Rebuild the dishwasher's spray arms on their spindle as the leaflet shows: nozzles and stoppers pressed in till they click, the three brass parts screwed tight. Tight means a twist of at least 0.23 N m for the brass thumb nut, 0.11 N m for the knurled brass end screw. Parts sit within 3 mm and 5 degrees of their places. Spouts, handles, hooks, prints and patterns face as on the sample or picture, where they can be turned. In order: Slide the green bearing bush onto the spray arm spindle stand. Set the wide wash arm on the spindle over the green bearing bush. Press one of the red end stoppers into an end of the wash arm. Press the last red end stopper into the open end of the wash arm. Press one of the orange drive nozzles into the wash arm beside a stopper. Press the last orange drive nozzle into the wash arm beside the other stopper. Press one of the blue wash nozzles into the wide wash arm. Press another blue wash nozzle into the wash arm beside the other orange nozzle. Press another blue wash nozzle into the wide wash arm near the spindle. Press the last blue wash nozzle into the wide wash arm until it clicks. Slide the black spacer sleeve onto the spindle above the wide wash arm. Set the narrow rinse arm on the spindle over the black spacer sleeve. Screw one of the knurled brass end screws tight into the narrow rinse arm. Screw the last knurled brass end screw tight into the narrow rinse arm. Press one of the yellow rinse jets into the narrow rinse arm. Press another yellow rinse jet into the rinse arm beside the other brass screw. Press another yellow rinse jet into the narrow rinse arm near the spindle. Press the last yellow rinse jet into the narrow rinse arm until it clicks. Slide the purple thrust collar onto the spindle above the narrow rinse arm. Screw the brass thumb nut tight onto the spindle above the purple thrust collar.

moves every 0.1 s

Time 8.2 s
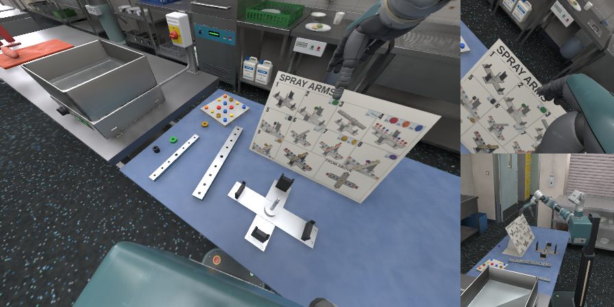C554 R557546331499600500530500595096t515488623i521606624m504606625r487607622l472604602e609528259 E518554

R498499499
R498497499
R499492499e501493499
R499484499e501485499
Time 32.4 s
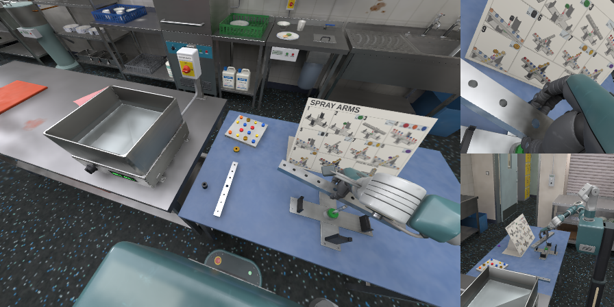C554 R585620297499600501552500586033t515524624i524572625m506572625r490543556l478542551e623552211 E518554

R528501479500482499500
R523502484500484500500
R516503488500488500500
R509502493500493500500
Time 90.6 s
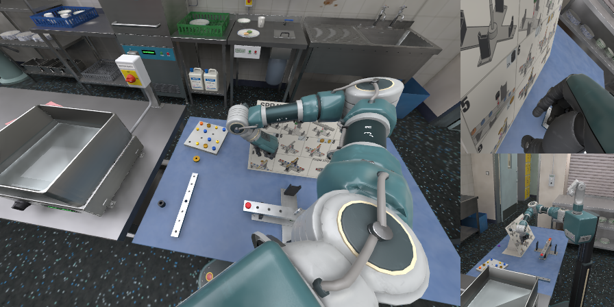C555 R532630340507600499600493496016t515525625i515569626m506543573r490541566l478539560e577557325 E467554

hold
hold
hold
hold
hold
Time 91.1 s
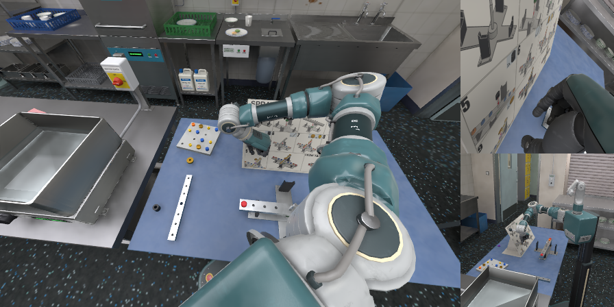C555 R528630341507600499600493500016t515525625i515569626m506543573r490541566l478539560e573557328 E465554

R494496500500497500500t500499500i500501500e495495503
R486493501500493500500e488490507
R474492504500488500500
R465493505501485500500
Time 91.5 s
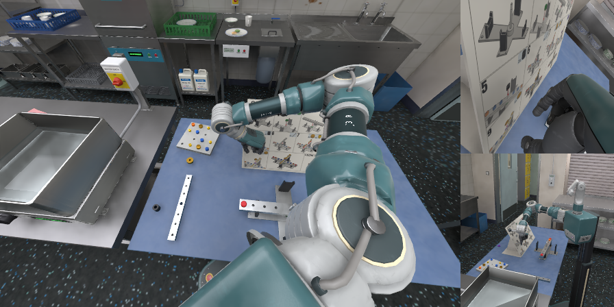C555 R522628342507600500599493509017t515524625i515570626m506543574r490541566l478539560e568555331 E465554

R460495509501483500500
R460497512500481500500
R460499516500481501500
R461501518501481501500
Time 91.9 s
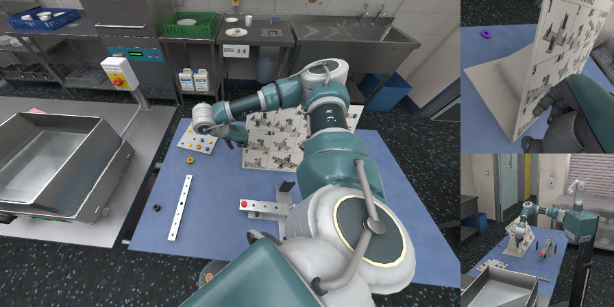C555 R504627349506600502592493538017t515524625i515570626m506543574r490541566l478539560e555554336 E465554

R463502520501481501500
R465503522500481500500
R466504525500481501500
R467505526501481501500
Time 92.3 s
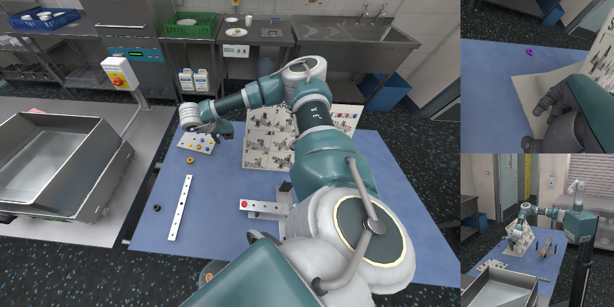C555 R491628357506600503581494559017t515524625i515570626m506543574r490541566l478539560e544554338 E465554

R469506527501481501500
R470507528501481500500
R472508529501480501500
R472509530501480501500
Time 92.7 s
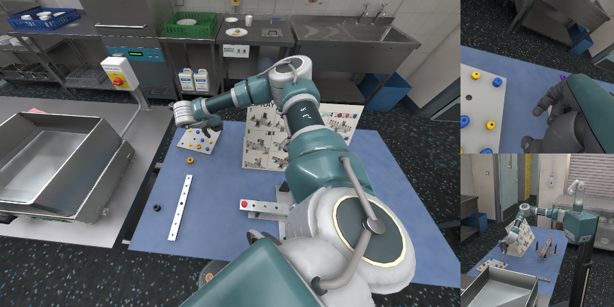C555 R476632371504600505559494581017t515524625i515570626m506543574r490541566l478539560e537554339 E465554

R474509531500481501500
R474509531500481501500
R475510531501481501500
R475511530501481501500e479493500
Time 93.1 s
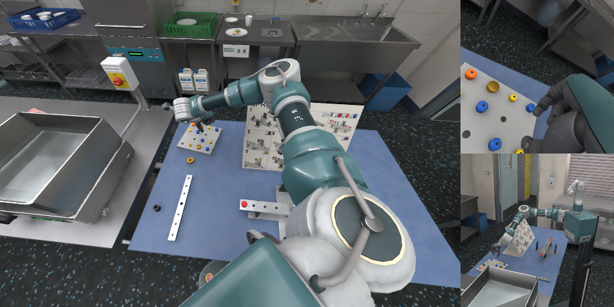C555 R466636383502600505538494592017t515524625i515570626m506543574r490541566l478539560e531556339 E465554

R475511531501481501500
R475509532501481501500
R476513530500481501500
R476513530500481501500
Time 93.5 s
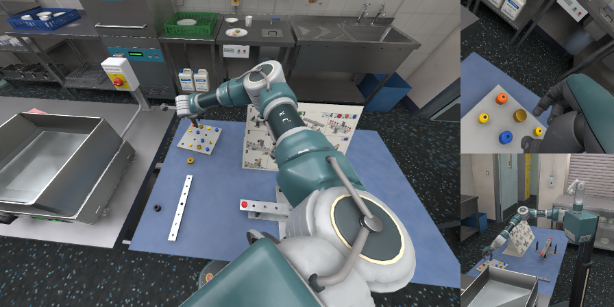C555 R454642397500600505507495600017t515524625i515570626m506543574r490541566l478539560e523557339 E465554

R477514528500482501500
R478513526500483501500
R483510520501487501500
R488507513501491501500
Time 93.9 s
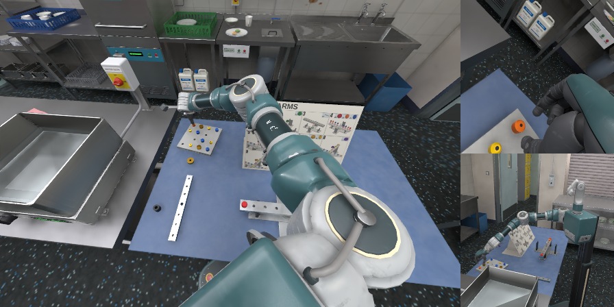C555 R446648407499600505486495599017t515524625i515570626m506543574r490541566l478539560e514565336 E465554

R495503505501495501500
hold
R501499499
hold
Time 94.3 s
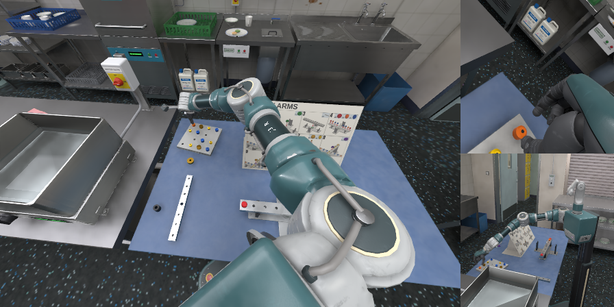C555 R445648409498600505483495598017t515524625i515570626m506543574r490541566l478539560e512566336 E465554

hold
hold
hold
R501506497
R501514496499500500500
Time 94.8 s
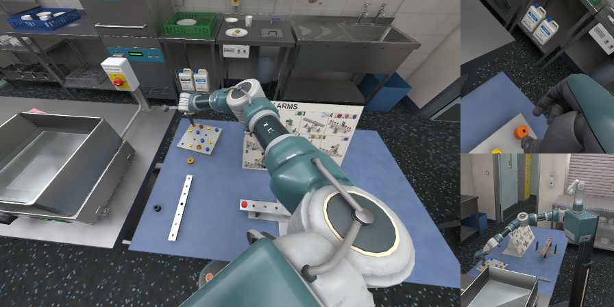C555 R445649409498600505483495598017t515524625i515570626m506543574r490541566l478539560e512567336 E465554

R500518496
R500515497t500504500i500497500
R500510498t500506500i500494500
Rt500506500
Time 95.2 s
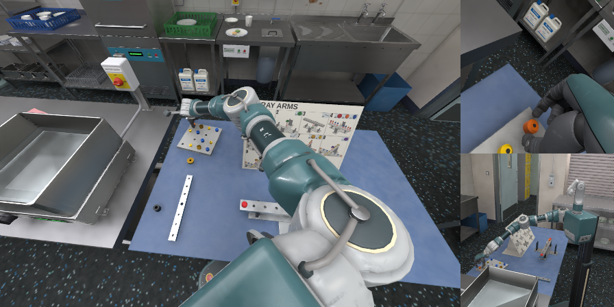C555 R445656408498600504483496598011t515528625i516566626m506543574r490541566l478539560e510571334 E465554

Rt500505500i500494500
Rt500505500i500494500
Rt500505500i500494500
Rt500503499i500496499
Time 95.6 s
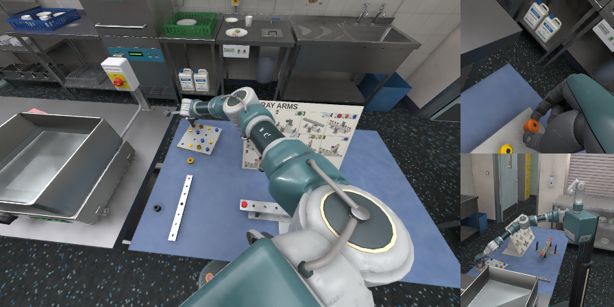C555 R445656408498600504483496598006t515532625i515562627m506543574r490541566l478539560e509572334 E465554

Rt500507497i501492497m500500499r500500498l501500498
Rt501512496i502489496m500500497r500500497
Rt501513496i502489496l501501497
Rm500500497r500500497
Ri501489496m500500497r500500497l501501497
